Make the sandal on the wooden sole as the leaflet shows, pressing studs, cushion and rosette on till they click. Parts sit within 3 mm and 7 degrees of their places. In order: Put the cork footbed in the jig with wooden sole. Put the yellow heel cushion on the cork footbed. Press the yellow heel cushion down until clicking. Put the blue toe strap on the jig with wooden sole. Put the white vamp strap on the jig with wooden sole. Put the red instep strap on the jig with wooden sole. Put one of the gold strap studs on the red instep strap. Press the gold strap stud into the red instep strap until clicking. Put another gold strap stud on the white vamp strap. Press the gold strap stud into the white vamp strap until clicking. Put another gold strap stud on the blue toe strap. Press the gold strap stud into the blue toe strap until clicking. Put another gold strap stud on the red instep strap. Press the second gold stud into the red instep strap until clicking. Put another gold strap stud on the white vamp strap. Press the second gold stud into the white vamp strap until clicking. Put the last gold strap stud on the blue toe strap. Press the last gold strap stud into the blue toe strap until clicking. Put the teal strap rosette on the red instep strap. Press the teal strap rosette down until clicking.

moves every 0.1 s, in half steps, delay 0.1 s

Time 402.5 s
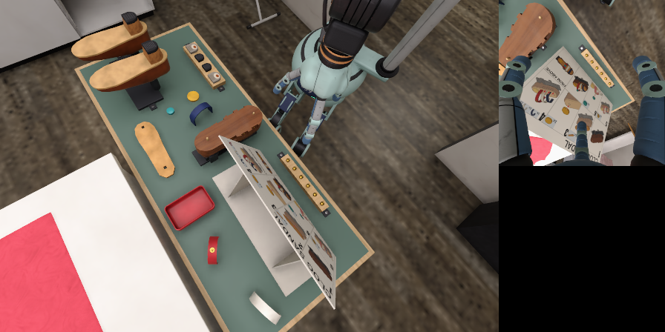C569 R539610329500600499582499443142t500418647i571541647m429541647e575542409

hold
R500496500
R500484500e500486500
R500470500e500468500
R500456498e500458500
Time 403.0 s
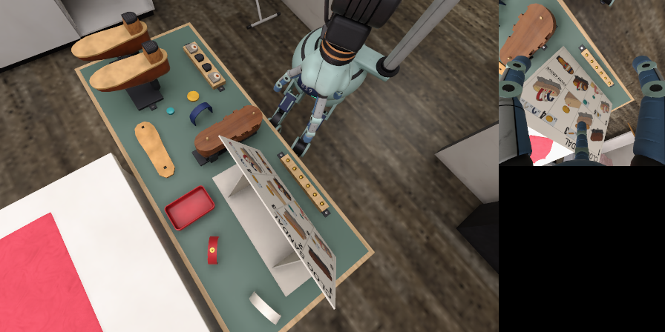C569 R539606329500600499582499443142t500418647i571541647m429541647e575539409

R500446498e500456500
R500448500e500456500
R500456500e500456500
R500458498e500456500
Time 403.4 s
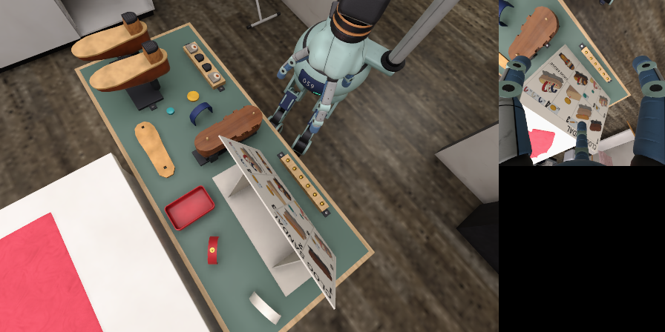C569 R539595329500600499582499443142t500418647i571541647m429541647e575529409

R498458498498500500500e500452500
R498458498e500450502
R500458500e500450500
R500460500e500450500
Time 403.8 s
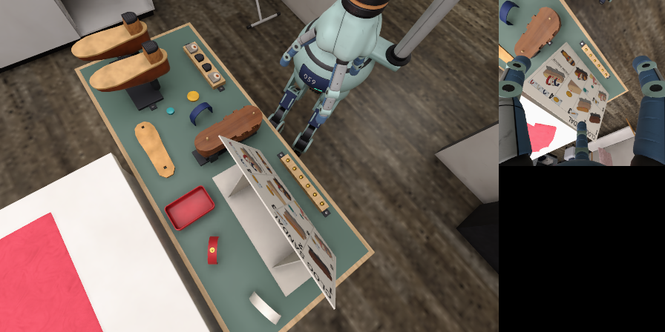C569 R539585328500600498582499443142t500418647i571541647m429541647e575518409

R500468500e500450498
R500478500502500500500e499450496
R500492502e499470496
R500502502
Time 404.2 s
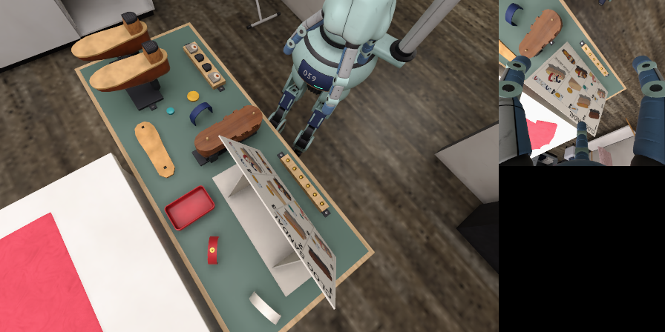C569 R539580328500600499582499443142t500418647i571541647m429541647e575509408

hold
hold
hold
hold
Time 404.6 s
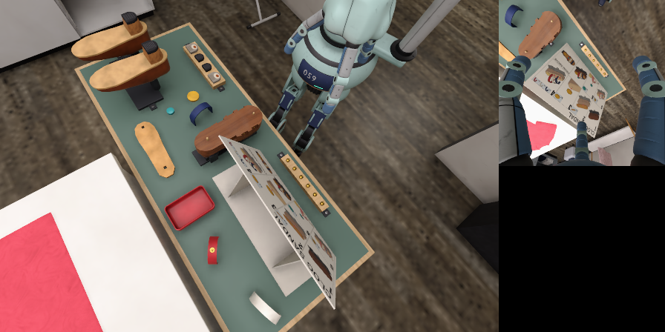C569 R540580329500600499582499443142t500418647i571541647m429541647e575509409

hold
hold
hold
hold
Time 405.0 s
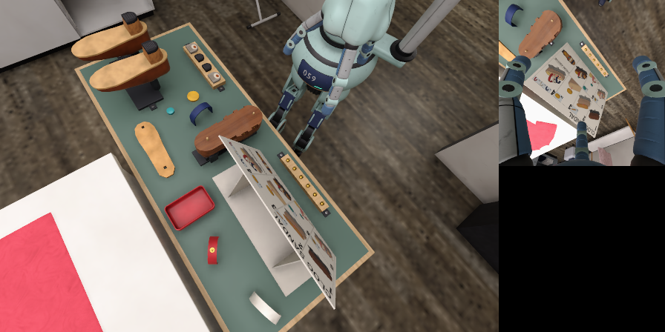C569 R539580329500600499582499443142t500418647i571541647m429541647e575509408

hold
hold
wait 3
B501501500
B503505499
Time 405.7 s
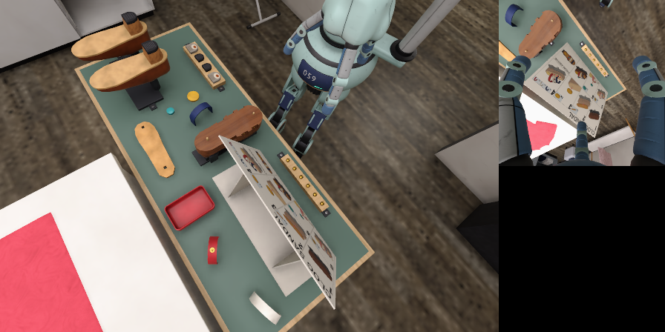C569 R539580329500600499582499443142t500418647i571541647m429541647e575509408

B506509498
B509514497
B512518497
B515521496
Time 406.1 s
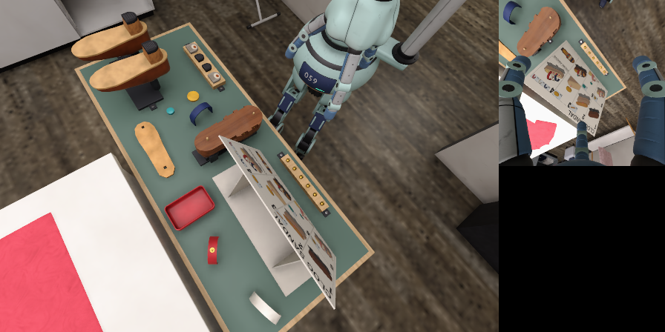C569 R541580324500600499582499442142t500418647i571541647m429541647e577509402

B517524495
B518528494
B520531494
B523533494
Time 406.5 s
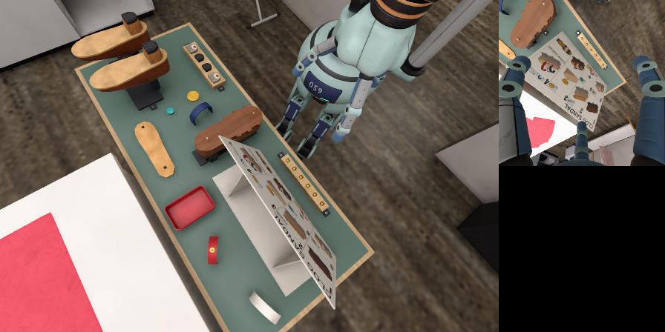C569 R544580312500600499581499441142t500418647i571541647m429541647e582509389

B524535493
B525536493
B525537493
B525538493
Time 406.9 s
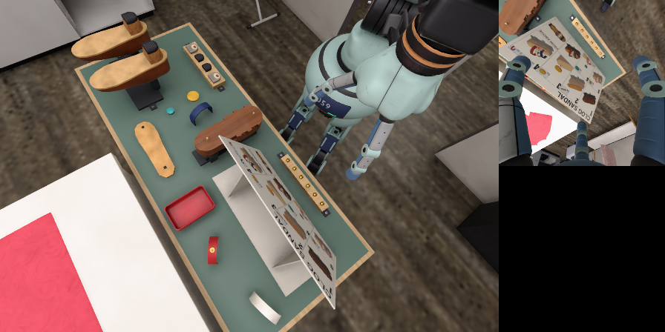C569 R548580295500600499579499439142t500418647i571541647m429541647e588509371

R502500498 B525537493
B525536493
B524535493
B522533493
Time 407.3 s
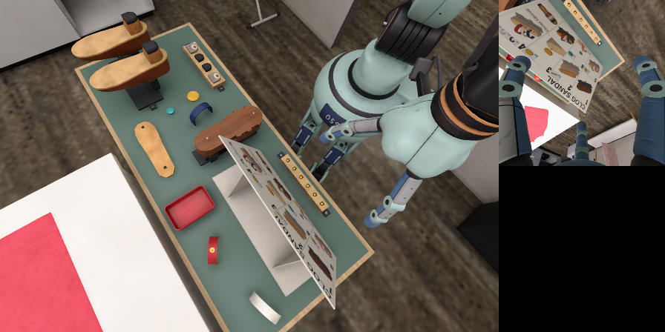C569 R552580277500600499578499438142t500418647i571541647m429541647e594509353

B521531494
B520529494
B518526495
B516523495
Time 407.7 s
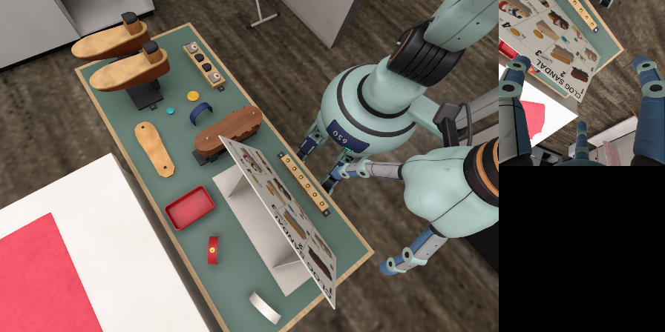C569 R555580263500600499577499436142t500418647i571541647m429541647e598509338

B513519496
B510516497
B507511498
B504507499
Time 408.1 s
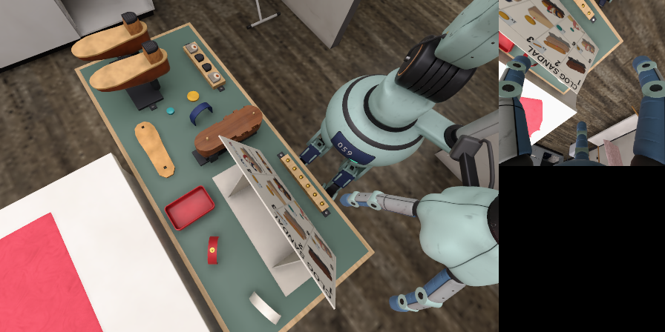C569 R557580254500600499576499435142t500418647i571541647m429541647e600509330

hold
hold
hold
hold
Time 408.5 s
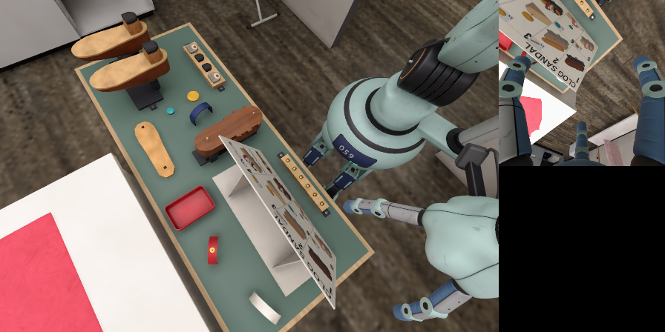C569 R557580253500600499576499435142t500418647i571541647m429541647e600509329

hold
R470500502500502502500t500505500i495497500m505497500
R436500506503504504500t500512500i490494500m510494500
R406500506503504506500t500511500i490494500m510494500
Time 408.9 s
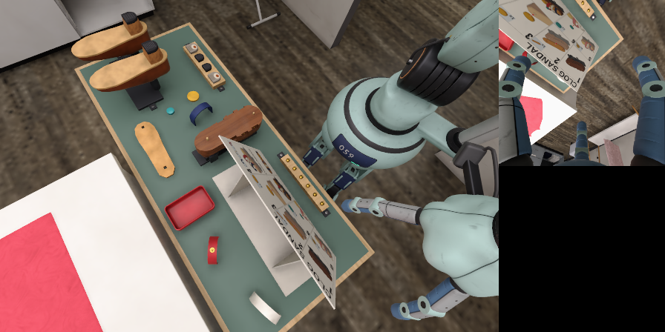C569 R553580254499600499575500434141t500421647i568539647m432539647e598510327

R388500507503504506500t500509499i491495499m509495499
R381504512503506508500t500506500i491495500m509495500
R381508516503506508500t500505500i490495500m510495500
R386518525503506508500t500506500i490494500m510494500
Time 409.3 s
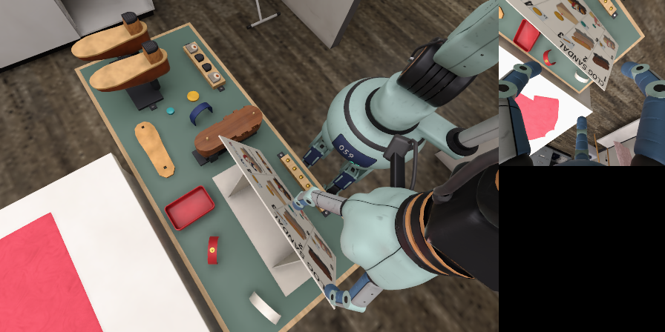C569 R528581256495600502573505432113t500434647i555532647m445532647e587515320

R396532534505506507500t500507500i490494500m510494500
R407546545505506507500t500508500i492495500m508495500
R417558555505504507500t500508500i496498500m504498500
R422566563507504507500t500508500i497498500m503498500
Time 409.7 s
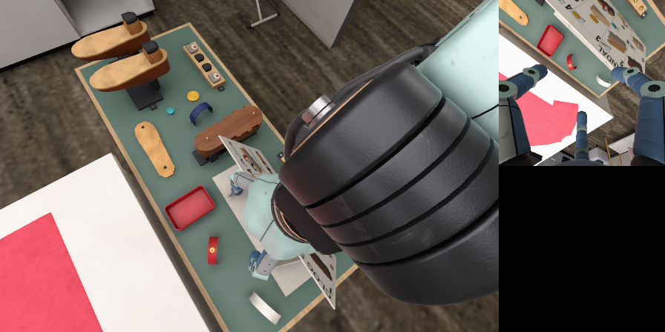C569 R506589265491599506569510429091t500442647i544525647m456525647e576520318

R426570564507506507500t500501500i499499500m501499500
R426572566507506505500t500506500i486492498m514492498
R424572569507504505500t500503500i499500500m501500500
R424574569507504505500t500504500
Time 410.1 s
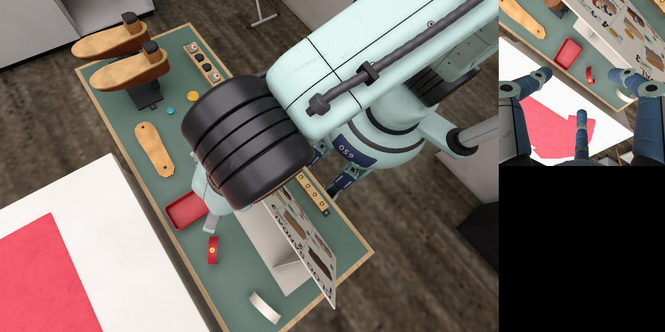C569 R489604279488599511566516427075t500449647i537521646m463521646e567525319

R424574567507504505500
R426572566507504507500
R426570566507506507500
R424570567507506505500
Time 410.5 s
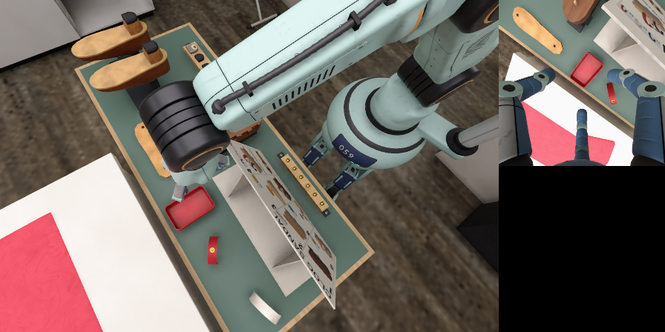C569 R472621295485598516563522426081t500451647i541524647m459524647e555533321

R424572567507504505500
R424572567507504505500
R426572564507504505500
R426572564507504507500
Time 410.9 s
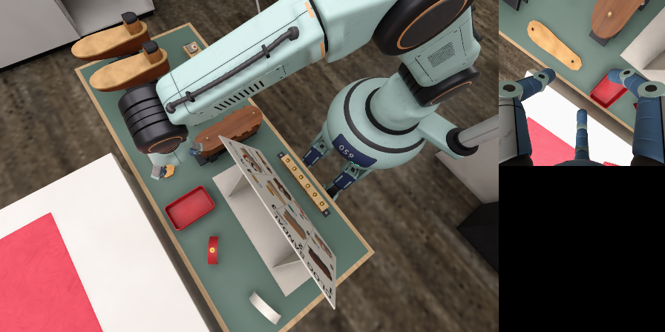C569 R455637310483596522560527425081t500451647i542524647m458524647e541547324

R424572567507504507500
R424572567507506505500
R424572565507506505500
R427570560505504507500
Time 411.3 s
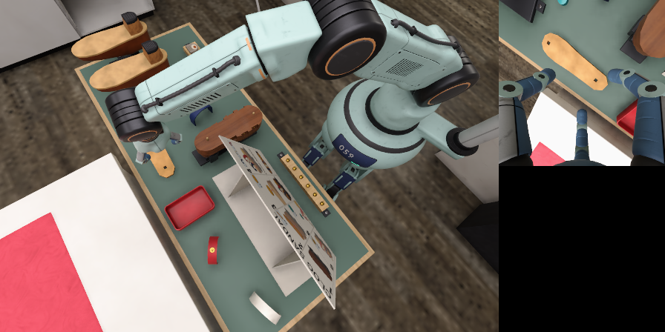C569 R439653325481594527556533424081t500451647i542524647m458524647e529567328

R435568555505502507500
R458558536504502503500
R482548515
R492528501
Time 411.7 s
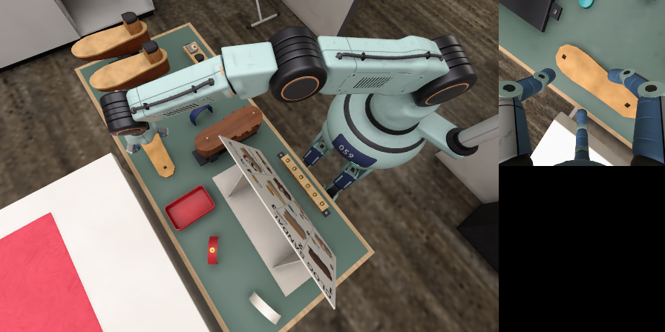C569 R428666335480593531553537424081t500451647i542524647m458524647e523587332

R498508498
R500500498500500502500
hold
hold
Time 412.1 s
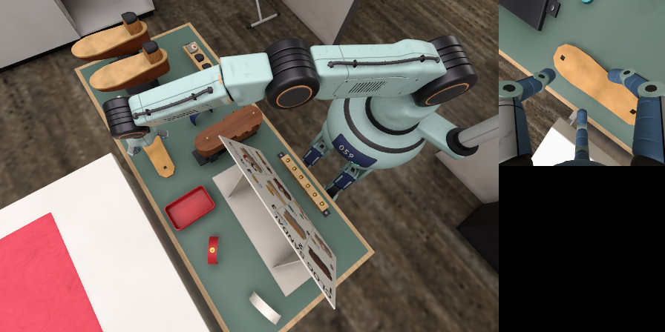C569 R427669335479593531553538424081t500451647i542524647m458524647e523588332

R499518504500502500500
R499534506498504500500
R499542504
R498540502
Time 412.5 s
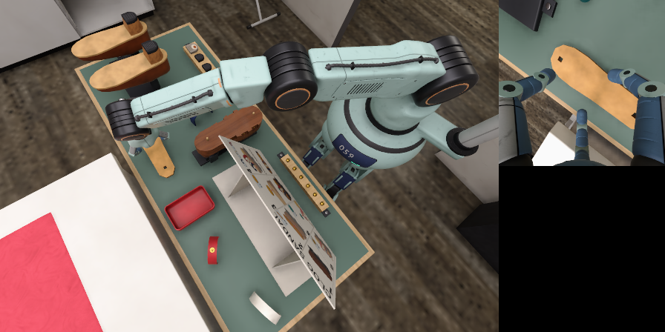C569 R427674336479593531552537423081t500451647i542524647m458524647e522593333

R500532500
R500522500
R500510500
hold
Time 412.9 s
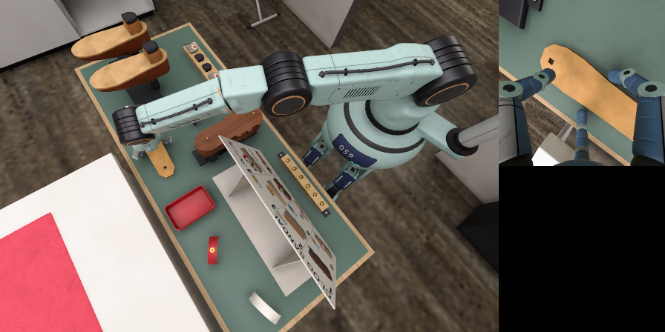C569 R427680336479593531552537423081t500451647i542524647m458524647e522597333

hold
R500500500
Rt500506499i495497498m505497498
Rt500512492i491494492m510494492
Rt500503500i496497500m504497500
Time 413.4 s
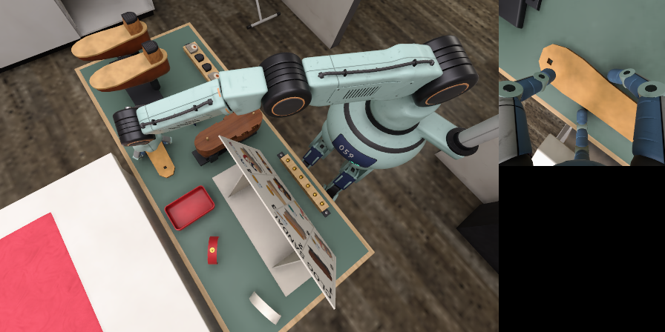C569 R427680336479593531552537423075t500454646i539523646m461523646e522597333

Rt500508499i491494498m509494498
Rt500510499i486493497m513493497
Rt500512496i485492494m515492494
hold
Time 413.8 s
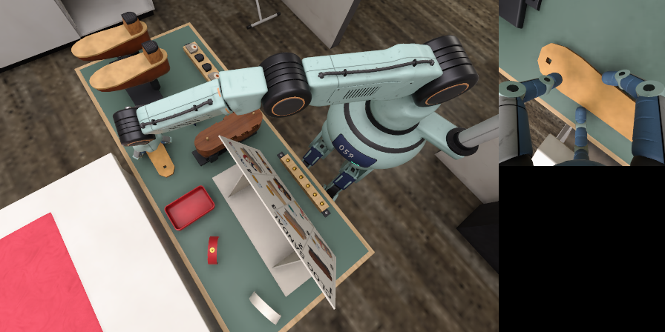C569 R427680336479593531552537423059t500466643i536517644m465517644e522597333

Rt500502499m515496495
hold
hold
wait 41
R500496500
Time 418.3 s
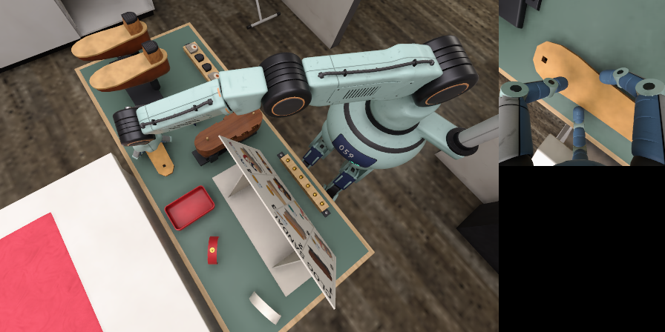C569 R427680336479593531552537423055t500470641i536514643m464514643e522597333

R500492500
R502476500
R504462501500502500500
R510456503500508500500
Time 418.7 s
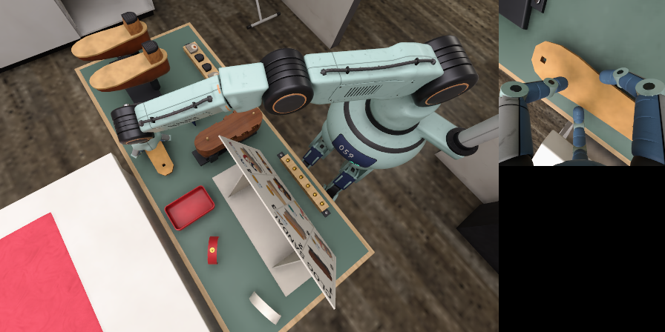C569 R427675336479593531551537422055t500470641i536514643m464514643e522592333

R521456503498514500500
R545448504494530499500
R570440509492548497500
R584436511492558497500
